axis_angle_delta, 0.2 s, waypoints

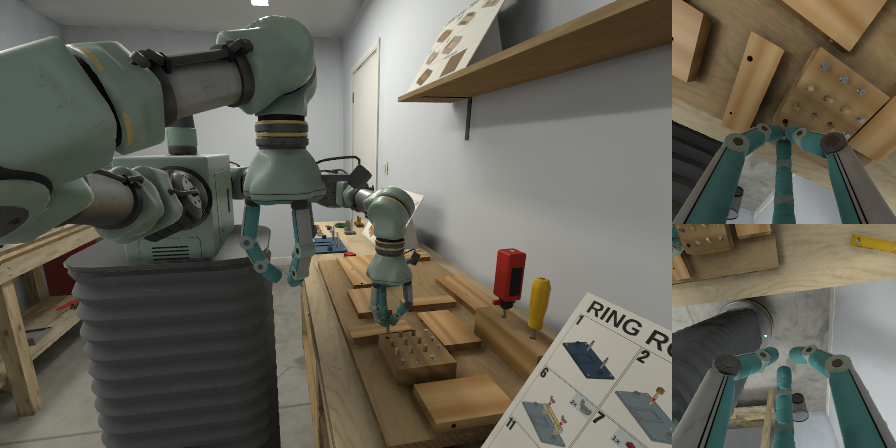R 251 -420 314, 0 0 -100, -59 -81 0, 16, tips 0 -16 147, 14 8 146, -14 8 146. L 459 -191 104, 0 0 -100, 88 -47 0, 4, tips 0 10 147, 9 -5 147, -9 -5 147. Base. Camera 251 -808 462, 15 96 -22, 99 -16 -1

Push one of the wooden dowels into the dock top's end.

right position: 0.0 0.0 0.0; gripper: 1.6; thumb: 0.0 0.0 0.0; index: 0.0 0.0 0.0; middle: 0.0 0.0 0.0
left position: 0.5 4.0 2.1; rotation: 0.54 0.83 -0.16 0.1; gripper: 0.0; thumb: 0.0 -0.2 -0.1; index: -0.3 0.2 -0.2; middle: 0.4 0.2 -0.2
base: 0.0 0.0 0.0
